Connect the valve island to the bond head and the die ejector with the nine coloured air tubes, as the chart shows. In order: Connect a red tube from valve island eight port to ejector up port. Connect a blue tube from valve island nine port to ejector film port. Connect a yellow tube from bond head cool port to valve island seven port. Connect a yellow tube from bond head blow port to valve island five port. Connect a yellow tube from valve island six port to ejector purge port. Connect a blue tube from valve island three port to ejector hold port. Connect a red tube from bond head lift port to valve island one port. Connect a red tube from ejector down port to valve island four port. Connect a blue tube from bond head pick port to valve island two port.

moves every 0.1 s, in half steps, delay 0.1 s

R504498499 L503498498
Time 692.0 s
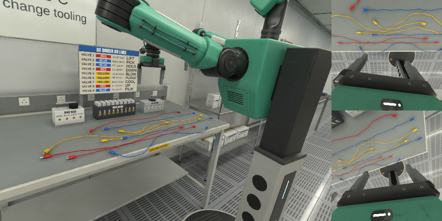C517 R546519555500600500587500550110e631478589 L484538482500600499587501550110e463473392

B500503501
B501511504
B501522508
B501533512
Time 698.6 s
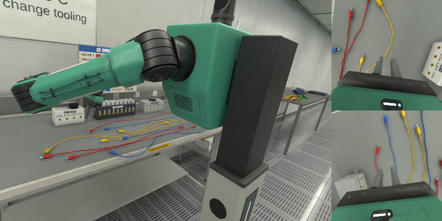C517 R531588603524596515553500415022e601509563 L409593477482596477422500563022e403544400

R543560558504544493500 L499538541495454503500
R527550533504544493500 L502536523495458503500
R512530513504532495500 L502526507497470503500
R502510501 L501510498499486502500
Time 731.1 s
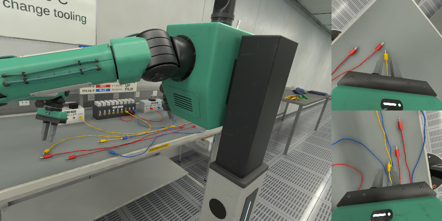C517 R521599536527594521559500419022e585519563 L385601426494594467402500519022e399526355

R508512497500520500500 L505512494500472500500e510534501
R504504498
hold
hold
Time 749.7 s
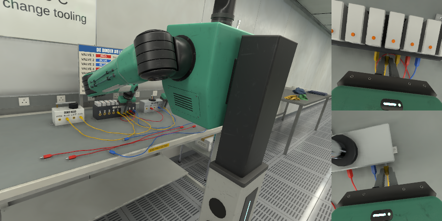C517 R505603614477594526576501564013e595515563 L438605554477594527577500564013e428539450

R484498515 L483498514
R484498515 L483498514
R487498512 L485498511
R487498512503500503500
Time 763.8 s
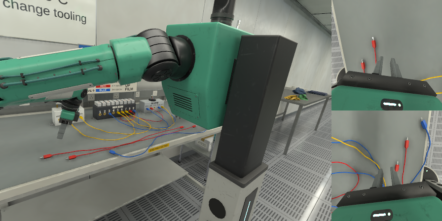C517 R532597540521594527578500438022e601518562 L394598430472595486455500589022e401527350

R528526474500544500500 L485530429497456503500
R516522487500534500500 L493526462497468503500
R507510495498518499500 L499512486499484502500
hold
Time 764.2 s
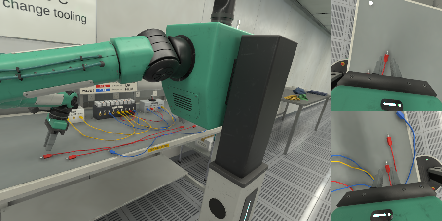C517 R537602535528594519557500418022e602523561 L391603417475594477432500573022e404524340

hold
hold
hold
hold
R504500501 L504498501
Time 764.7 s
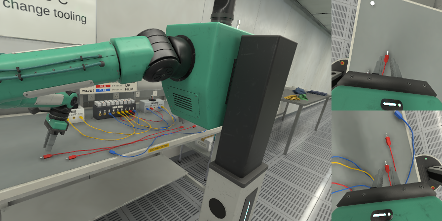C517 R537602535528594519557500418022e602523561 L391603417475594477432500573022e404524340

R504500501
hold
L503498500
hold
R503502500 L501500498
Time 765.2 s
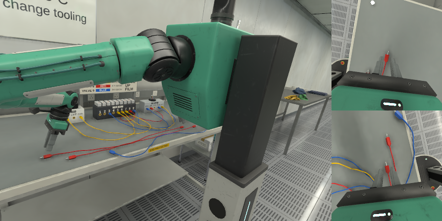C517 R538602535528594519557500418022e603523561 L391603417475594477432500573022e404524341

R501516498502498501500 L500514497499502502500
R500530497502494501500 L498530499499504502500
R500532497500494500500 L500532500500504500500
R500528497500496500500e489506501 L501526498500504500500
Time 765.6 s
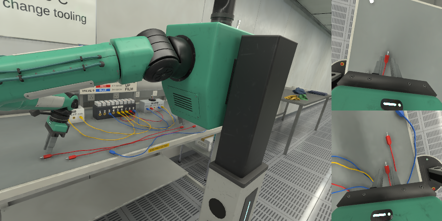C517 R537606535527594521559500419022e602525560 L391607417474594477433500574022e404526342

R503522497 L501520498
R503516500500498500500 L502514501
L503508500
R501502498
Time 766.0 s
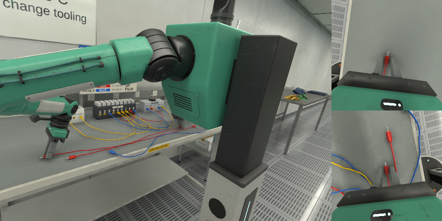C517 R537611535527594521560500420022e600526560 L391612417474594477434500575022e404527342

hold
hold
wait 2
R503498500500500500478 L501498498500500500478
hold
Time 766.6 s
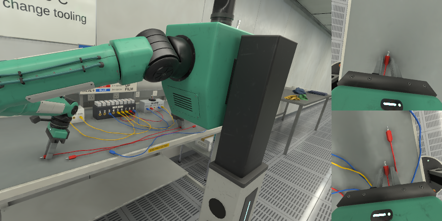C517 R537611535527594521561500420022e600526560 L391612417474594477434500575022e404528342

hold
hold
R500484500500494500500 L502486501500506500500
R496456502502484501500 L502468501500514500500
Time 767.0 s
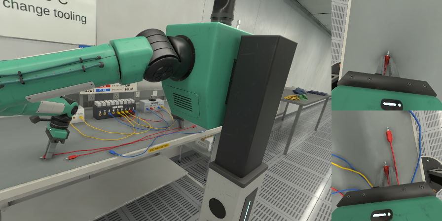C517 R537610535527594521562500421013e600526561 L391611417474594478435500576013e404527342

R477436512502474501500 L496448507502524501500
R445428524500468500500 L487432518502532501500
R413440536500464500500 L473432535500536500500
R392466547502462501500 L455450556500538500500e486494525
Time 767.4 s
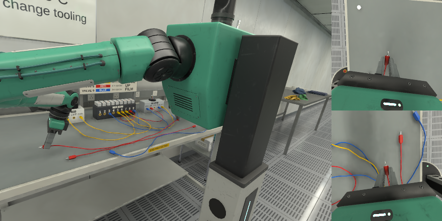C517 R529597539522594526576501435013e598520562 L389600420470594483450499587013e404523340

R382488546502460501500 L444472571502538501500e482504543
R377498539502460501500 L441486578502538501500
R375498530500462503500 L447496581502538501500
R374498518500462503500 L454498584503538503500
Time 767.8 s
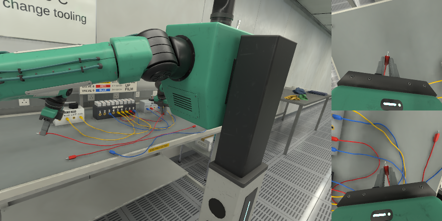C517 R499595549512594532593501463013e576517563 L375595438466594494480499598013e400525350

R373498507500462503500 L463498589503538503500
R371500497502460504500 L472498594502538501500
R371500487502460504500 L485500598503538500500
R375500477500462503500 L498500598503538500500e490516573
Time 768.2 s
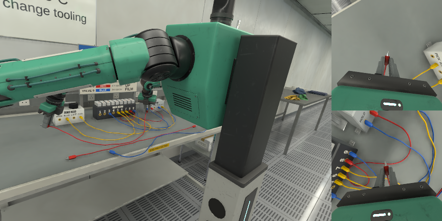C517 R471595549501594535600502491013e555518558 L368596458466594505509498600013e398530363

R377498466500462503500 L512500597502538501500e492512574
R379498457500460503500 L525498597502538501500
R381500451500460503500 L538498593502538501500
R382500444500462503500 L548498588502538501500
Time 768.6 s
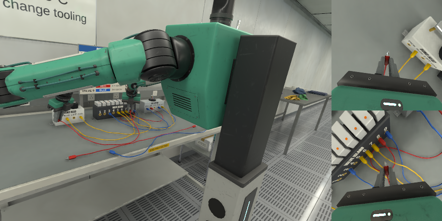C517 R447595542492594534599502516013e540518551 L371597477469594514533497594013e397532375

R385500438500462503500 L550502583502538501500
R386502436500462503500 L547508577503538500500
R399512445499460504500 L536516565501538498500e507510551
R415522461499460504500 L519524548501536498500e506506539
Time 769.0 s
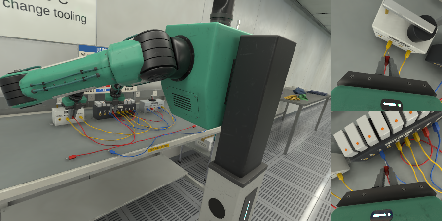C517 R419596528481594529588504547013e517520534 L381599496475594524562496579013e398535390

R440530480500466503500 L507528532503532500500
R467532498500474503500 L500526518502524501500
R488526505499482502500 L499516510500514500500
R499512504
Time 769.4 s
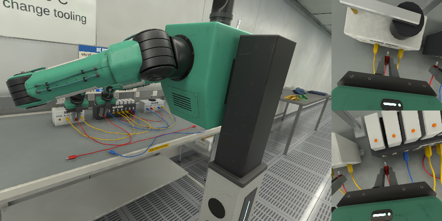C517 R410602527474594524577505564013e513525528 L382605501481594529575495566013e399537393

L503498500
hold
L501498498
hold
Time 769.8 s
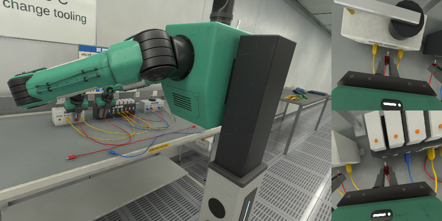C517 R410603527474594524576505564013e513525528 L381605501481594529575495566013e399537393

hold
R506498500
hold
hold
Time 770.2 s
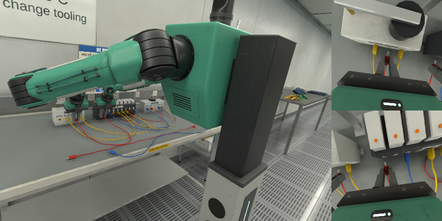C517 R410603527474594524576505564013e513525528 L381605501481594529575495566013e399537393

hold
R496498507 L498496506
R490500515500498500500 L491496513500502500500
R489500516 L490496515
R493498515 L493498515
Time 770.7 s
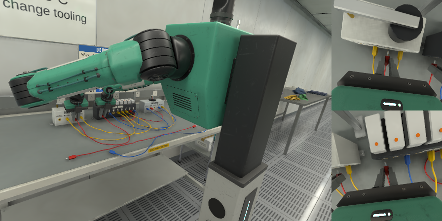C517 R408603529474594523576505565013e511526526 L380605503481594529576495565013e399537395

hold
L500496503
R502498501
R502498501502500501500
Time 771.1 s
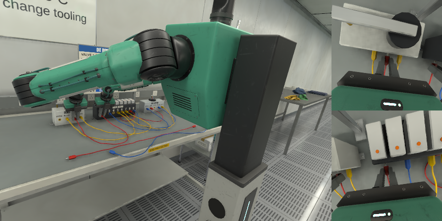C517 R407603530474594523576505565013e511526525 L379605504481594529576495565013e399537397

hold
hold
R495498509 L495496509
R489498516 L489496516
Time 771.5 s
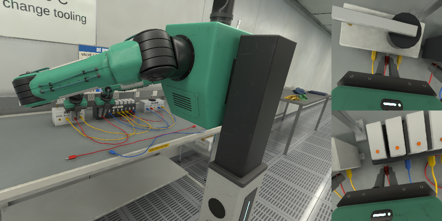C517 R407603531474594524576505565013e511526525 L379605504482594529576495565013e399537397

R487498518 L487496518
R487498518 L487496518
R490498515 L490496515
L490496515503500503500
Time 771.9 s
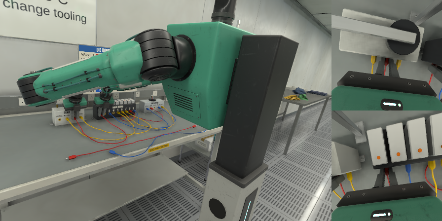C517 R406603532475594523576504565013e509527522 L377605506482594528576495565013e400538400

hold
hold
R499498504 L499496504
R505498497 L507496495
R507498495 L508496494
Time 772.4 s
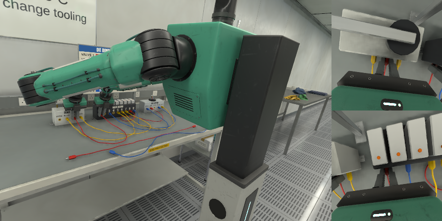C517 R406603532475594523576504565013e509526522 L377605506482594528576495565013e400538400

L507496495
hold
hold
hold
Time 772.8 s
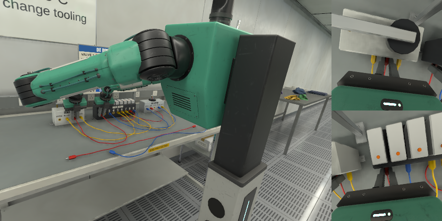C517 R406603532474593524576505565013e510526525 L377605506481594529576495565013e399538398

L504496498 B500500500
hold
hold
hold
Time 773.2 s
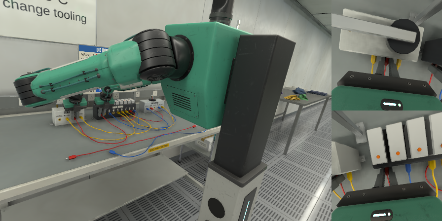C517 R406603532474593524576505565013e510526525 L377605506481594529576495565013e399538398

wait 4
R505496497500500500510 L504496498500500500510
R505498497500500500509 L504496498500500500509
R507496498
R512482495498504499500 L505488494500498500500
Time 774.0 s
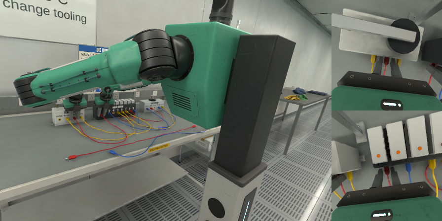C517 R406603532473593524576505565022e510526525 L378605506481594529576495565022e399538398

R523456488500512500500 L510474488500494500500
R557446488500522500500 L518460473499484502500
R600454496500530500500 L524456457499472502500
R628472507500534500500 L531464442500464500500
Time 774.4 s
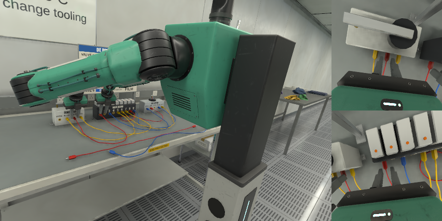C517 R415595530477593527583504556022e518519536 L380599501478594527570496571022e398535393

R639486513498536499500 L534478429498462499500
R642496516500538497500 L535488419497462500500
R640502517500538497500 L533494418499462502500e499496449
R639504516500538497500 L536498418500462500500e499494452
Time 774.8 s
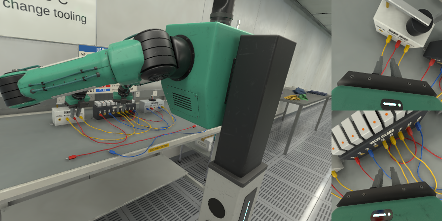C517 R444592532485593532595504532022e537516550 L386595486471594520547496588022e397535381

R640504517500538497500 L537500416498462499500
R643504517500538497500 L537500416497462500500
R643504517498536499500 L536502418497462500500
R642504516498536499500 L536502418498460499500
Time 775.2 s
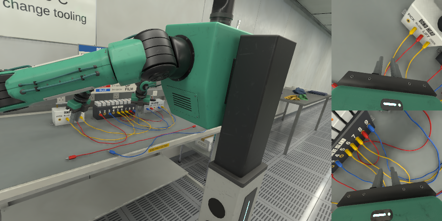C517 R470593536494594535600504508022e552516557 L393595470467594511524497597022e398534372

R642504516500538497500 L537502416498460499500
R642504516498538496500 L537504416497462500500
R640504515498538496500 L537504416497462500500e507492458
R640504515500538497500 L539504418498462499500e507486458
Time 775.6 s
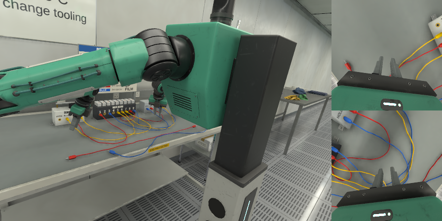C517 R499594539504594534598503481022e575516563 L400595452465594500495497600022e400534361

R643504514500538497500 L539504418498462499500
R641504513498538499500 L539506418498460499500
R639504513498536499500 L536510421498460499500
R633508514500536497500 L533514428498462499500
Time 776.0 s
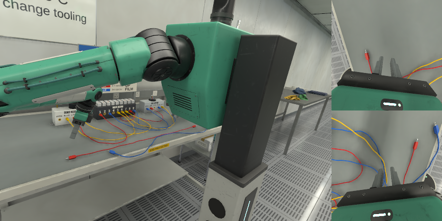C517 R533595542515594531587502452022e609515561 L409597432468594489462498593022e402531349

R626516513500536497500 L527516441498462499500
R600524506498536499500 L521520457497462500500
R566530503498536499500 L512524474497464500500
R533526502500526497500 L506520487498474499500
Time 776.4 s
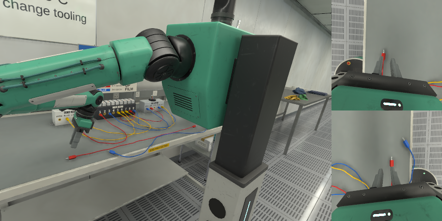C517 R555598544522594525574501432022e626514556 L414600421472594480441499580022e404530345

R513512500
R504502498500502500500
hold
hold
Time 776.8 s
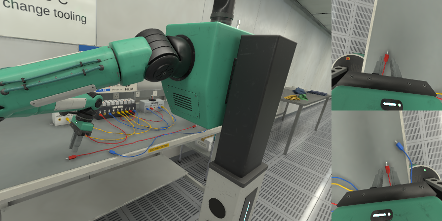C517 R560602545526594522565500424022e628515555 L415603420475594476432500573022e404532345

L501498498
R498498499
R496498499 L500500497
hold
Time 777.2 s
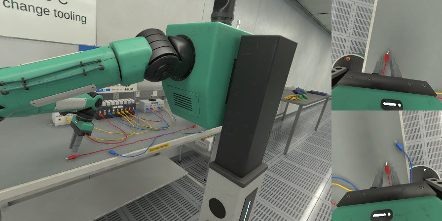C517 R560602545526594522565500424022e628515555 L415603420475594476432500573022e404532345

hold
R501502498 L501500498
R501516496 L501514498500502500500
R502530494 L498530499500504500500
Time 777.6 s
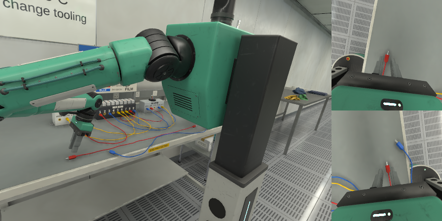C517 R559603545526594522565500424022e627516555 L415603419475594477432500573022e405532345

R502532494e488508505 L498532499500504500500
R503528497 L501526498500506500500
R500520500 L501520498
R501516498 L501514498
